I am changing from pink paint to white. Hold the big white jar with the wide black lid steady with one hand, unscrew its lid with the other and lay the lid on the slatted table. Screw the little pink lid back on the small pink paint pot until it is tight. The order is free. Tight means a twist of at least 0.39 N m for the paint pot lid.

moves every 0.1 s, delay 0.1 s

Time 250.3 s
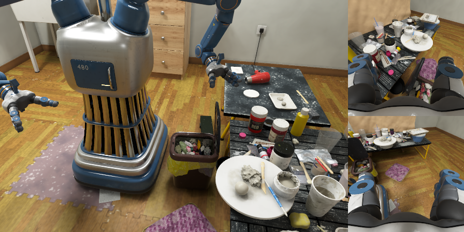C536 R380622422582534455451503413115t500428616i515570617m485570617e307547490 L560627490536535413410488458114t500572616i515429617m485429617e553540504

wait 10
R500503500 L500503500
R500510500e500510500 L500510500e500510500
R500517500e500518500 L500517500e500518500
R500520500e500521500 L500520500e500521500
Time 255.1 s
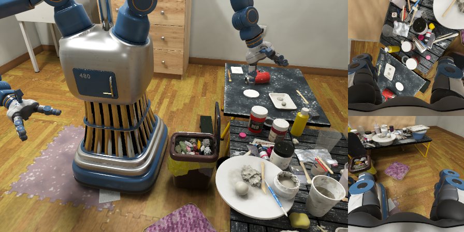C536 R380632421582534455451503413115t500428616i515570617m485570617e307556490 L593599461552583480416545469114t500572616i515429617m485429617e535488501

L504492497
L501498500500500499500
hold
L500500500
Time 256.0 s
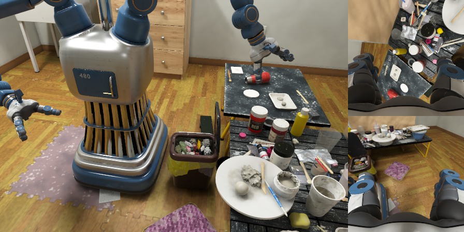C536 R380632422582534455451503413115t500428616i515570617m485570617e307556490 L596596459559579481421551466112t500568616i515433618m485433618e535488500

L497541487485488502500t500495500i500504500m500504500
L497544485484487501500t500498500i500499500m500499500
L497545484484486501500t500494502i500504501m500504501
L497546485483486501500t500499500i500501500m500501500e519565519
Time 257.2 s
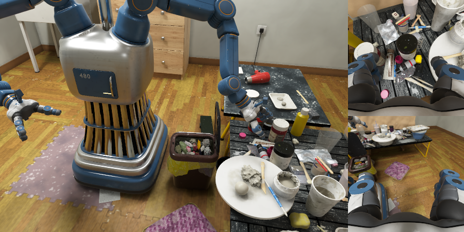C536 R380632422582534455451503413115t500428616i515570617m485570617e307556490 L595652440569565467455502411096t500559617i515441618m485441618e550562512

L516521492
L511514495500500500500
L506507498
L502502499
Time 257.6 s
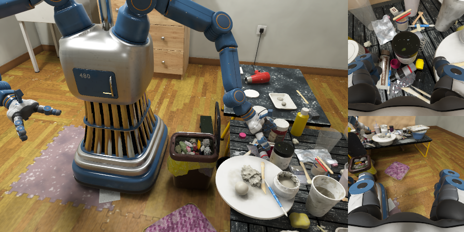C536 R380632422582534455451503413115t500428616i515570617m485570617e307556490 L601662436569564467456500410099t500561616i515439617m485439617e548571505

hold
L500500500
hold
L503502499i500501500m500501500
L508507497t500495501i500504501m500504501
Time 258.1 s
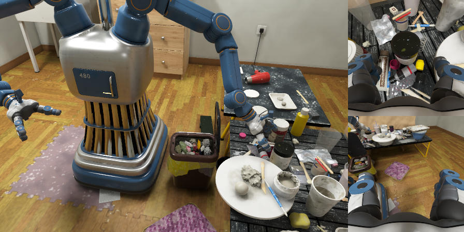C536 R380632421582534455451503413115t500428616i515570617m485570617e307556490 L601663436569564467456500410099t500561616i515439617m485439617e547572505

L512513494t500499500i500502500m500502500
L517517492t500497501i500503501m500503501
L520518491t500491501i500508501m500508501
L520518491t500499500i500501500m500501500
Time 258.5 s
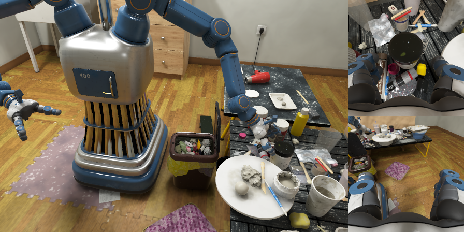C536 R380632422582534455451503413115t500428616i515570617m485570617e307556490 L607668434569564467456500410095t500559617i515442618m485442618e545577499

L516515492t500496500i500504500m500504500
L512511494t500504499i500497499m500497499
L508507496
L505504498
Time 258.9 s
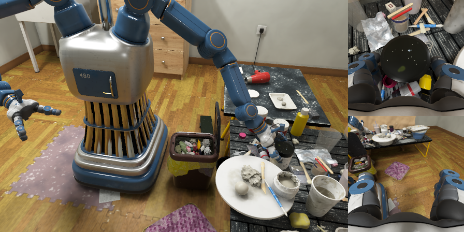C536 R380632422582534455451503413115t500428616i515570617m485570617e307556490 L614675430569564467456500410087t500556617i515445618m485445618e540584488

L502502499t500502499
hold
hold
Lt500498500i500503500m500503500
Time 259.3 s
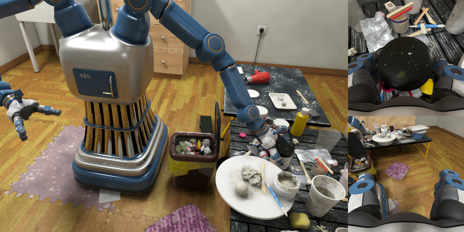C536 R380632421582534455451503413115t500428616i515570617m485570617e307556490 L615676429569564467456500410094t500559616i515443617m485443617e538586485

Lt500492500i500509500m500509500
Lt500488500i500512500m500512500
Lt500488500i500512500m500512500
Lt500488500i500512500m500512500
Lt500499500i500501500m500501500
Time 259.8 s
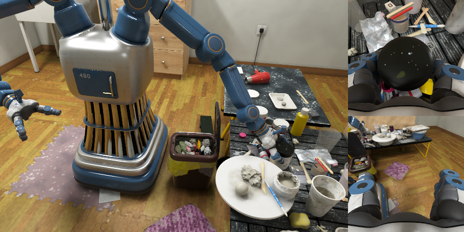C536 R380632421582534455451503413115t500428616i515570617m485570617e307556490 L615676430569564467456500410074t500549616i515452617m485452617e538586485

Lt500490499i500508499m500507499
Lt500481497i500515498m500514498
Lt500476495i500519497m500518497
Li500519497m500518497
Lt500475494i500522496m500521496
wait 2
R504498499497499501500t500504500i500495500m500495500 L501494500
R510497497492497503500t500505500 L501488500
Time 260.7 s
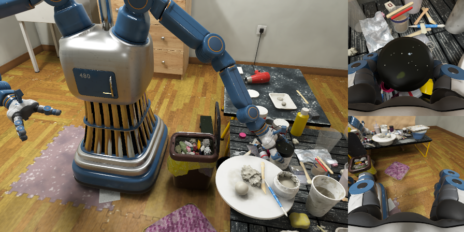C536 R380632421582534455451503413115t500428616i515570617m485570617e307556490 L615676429569565467456500410070t500547616i515454617m485455617e538586485

R519496495486495506500i500496500m500496500 L501477500
R527494493480494508500t500504499i500496499m500496499 L498468500
R531493492477493509500t500502500i500499500m500499500 L494461498500502500500
R531493491476493510500t500509503i500493502m500493502 L488458495500503500500i497521496m503521496e518463522
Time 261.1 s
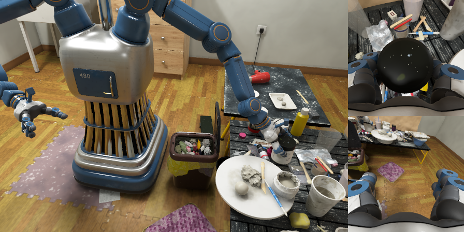C536 R390630419583531453459477412107t500434616i515564618m485564618e308562491 L615665429569564467456500410069t500546616i517454617m483455617e544577490

R532493491476493510500t500502500i500499500m500499500 L482455492500505500500
R532493491476493510500t500507501i500494501m500494501 L477454489500506500500
R532493491476494510500t500510501i500492501m500492501 L475455488500507500500m505521496
R532493491476494510500t500497499i500502499m500502499 L472459486500509500500
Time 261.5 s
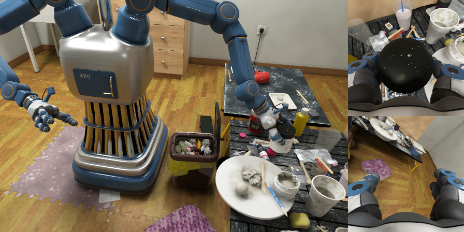C536 R404627414583527452475441424097t500440617i515560619m485560619e312573490 L606646426566564462450500414069t500546616i517454617m483455617e551560499

R532493491476495510500 L470463485500511500500i496521496
R532493491476495511500 L466467483499513501500
R532493491476495511500 L462472482499514500500e501478506
R532493492476495511500 L459477480500516500500e500483505
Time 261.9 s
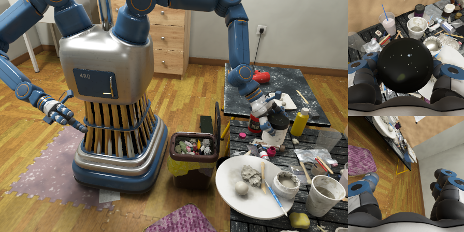C536 R418624410583523449493414450102t500437616i515561618m485561618e319583487 L592631420558564451435500424069t500546616i517454617m483455617e554544502

R532493491476496511500 L457480480500518500500i495521496m506521496e500482501
R532493491476496511500 L456481479500518500500e500484498
R532493491476496511500 L455482479500518500500e499485494
R532494491476496511500 L455483479500518500500
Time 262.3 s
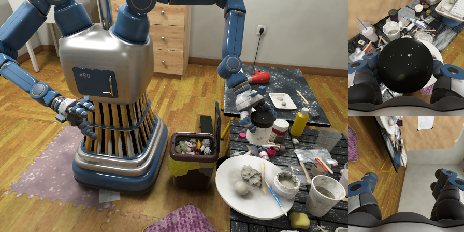C536 R433621406583518448511402484103t500436616i515562618m485562618e328590481 L573623411544565437418501443069t500546616i517454617m483455617e554537503

R532493491476497511500 L455483479500519501500i494521496m507521496
R532491491476497512500 L456480479499519500500
R532493492476497512500e526507487 L455483480499518500500
R532493491476498512500e528507489 L455483479500518500500
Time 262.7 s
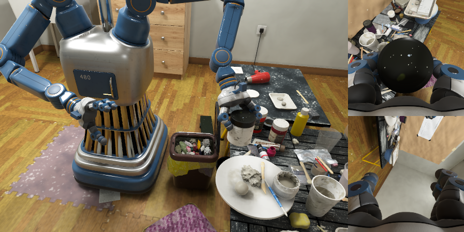C536 R447618401583514446529407522103t500436616i515562617m485562617e337595473 L553615402524564427405500468069t500546616i517454617m483455617e553530499

R532494491476498512500e526503484 L456482479500518500500t500475493i493521495
R532494492476498512500e524496477 L456483480500518501500
R532493491476499511500e524491474 L455483480500518501500m508521495
R532492491476499512500 L455482479500518500500
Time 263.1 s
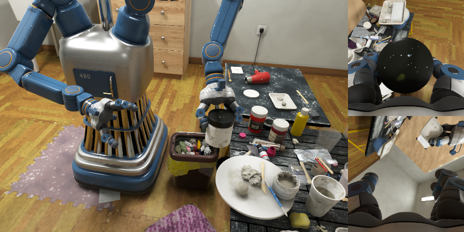C536 R461615397583509445544428554104t500436616i515562617m485562617e349596466 L533608393503564424400500495069t500546616i516454617m483455617e551523491

R532493492476499512500e526483471 L456482479500518500500
R532493492476499512500e529476469 L457482480500518500500
R532493491476500513500e532470468 L461484482500516500500i492522495m509521495
R531492491477501513500e535467469 L467486485500514500500
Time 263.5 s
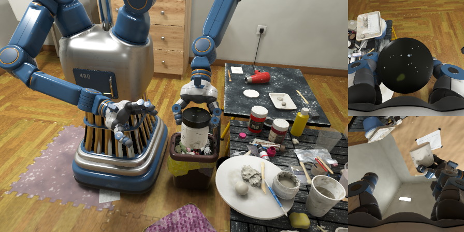C536 R476612393582504444553461575104t500436616i515562617m485562617e360589453 L514601384483565426403500523069t500546616i516454617m483455617e548517480

R528494492479501511500e536468474 L477490490500510500500
R524494493482500510500e534470480 L486493494500506500500
R517495495487500507500e526477487 L494496497
R510497497492501504500e516489494
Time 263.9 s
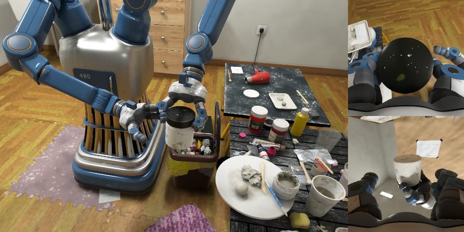C536 R487610389582501442557495582104t500436616i515562617m485562617e376575441 L505597380473565429406500535069t500546616i516454617m484455617e544513473

R504499499e507496498 Li491522495m510521495
hold
hold
hold
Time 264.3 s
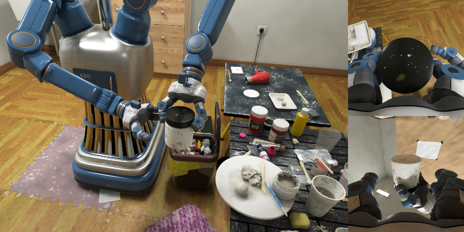C536 R489609389581500442558500581104t500436616i515562617m485562617e380572440 L505597380473565429406500535069t500546616i516454617m484455617e544512472

hold
Li490522495m511521495
hold
hold
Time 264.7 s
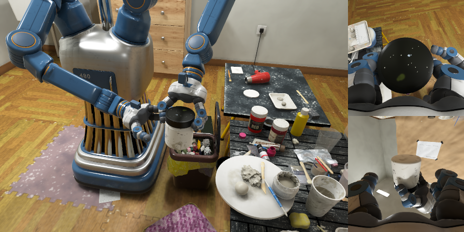C536 R489609389581500442558500581104t500436616i515562617m485562617e380572440 L505597380473565429406500535069t500546616i516454617m484455617e544513472

hold
hold
hold
hold
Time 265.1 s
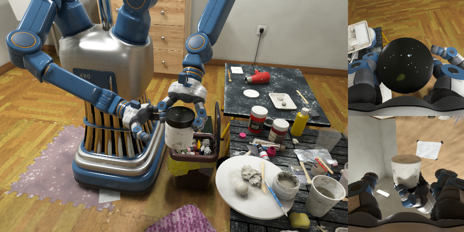C536 R489609389581500442558500581104t500436616i515562617m485562617e380572440 L505597380473565429406500535069t500546616i516454617m484455617e544513472

Li489522495m511521495
hold
hold
R504500498t500503500i500497500m500497500
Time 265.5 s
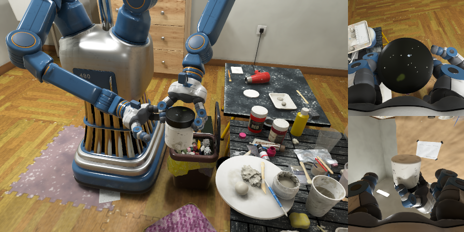C536 R489609389581500442558500581104t500436616i515562617m485562617e380572440 L505597380473565429406500535069t500546616i516454617m484455617e544513472

R509500494t500502501i500498501m500498501e514493497
R516500489t500510502i500492502m500492502e526487495
R522499484t500502500i500499500m500499500e535486497
R525500483t500506501i500495501m500495501e538490501 Li489522495m512521495
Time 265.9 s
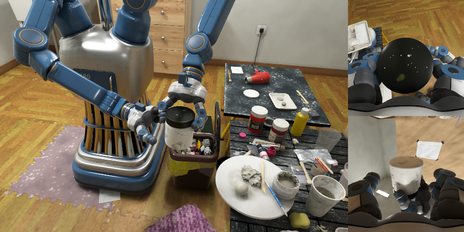C536 R494610385581500442558500581095t500441617i515558619m485558619e386569438 L505597380474565429406500535069t500546616i516454617m484455617e544513472

R525500483t500498499i500502499m500502499e538493504
R522500485t500501500i500499500m500499500e534498506
R519498487t500508500i500494500m500494500
R513499491t500499499i500501499m500501499
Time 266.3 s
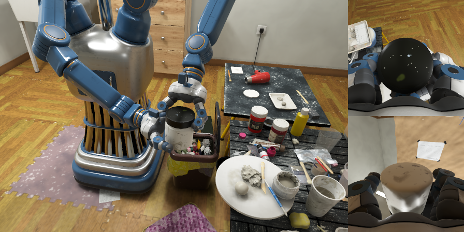C536 R504609377581500442558500581093t500442617i515558618m485558618e403566440 L505597380473565429406500535069t500546616i515454617m484455617e544513472

R508500495t500504500i500497500m500497500
Rt500494499i500504499m500504499
Ri500503499
Rt500500499i500499499m500499499
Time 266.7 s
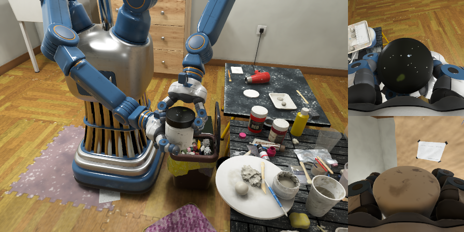C536 R507610375581500442558500581090t500444617i515556618m485556618e409567442 L505597380474565429406500535069t500546616i515454617m484455617e544513472

Ri500496500m500496500
Rt500504500i500495500
Rt500504500i500495500m500495500
Rt500504500i500495500m500495500
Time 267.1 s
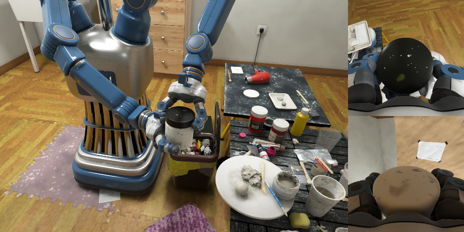C536 R507610375581500442558500581087t500445616i515554617m485554618e408567442 L505597380474565429406500535069t500546616i515454617m484455617e544513472

Rt500504500i500495500
Rt500504500i500495500m500495500
Rt500504500i500495500m500501500
Rt500504500i500495500 Lt500476494i488522495m513521495
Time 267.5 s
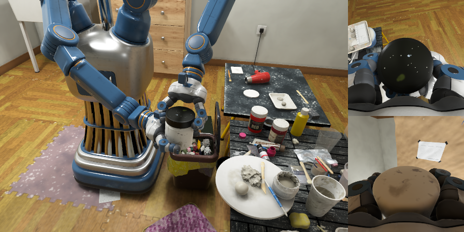C536 R507610375581500442558500581077t500449616i515548617m485549617e408567442 L505597380474565429406500535069t500546616i515454617m484455617e544513472

Rt500504500i500495500
Rt500505500i500495500
Ri500495500
Rt500505500i500495500
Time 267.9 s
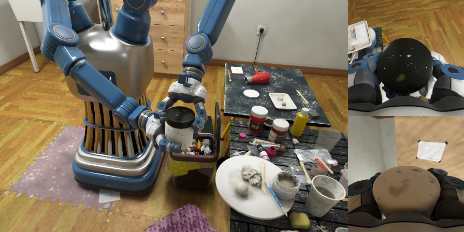C536 R507610375581500442558500581071t500454616i515543617m485551617e408567442 L505597380474565429406500535069t500546616i515454617m486455617e544513472

Rt500499500i500495500
Rt500499500i500495500
Rt500505499i500497499m500496500
Rt500515497i500492498m500488500
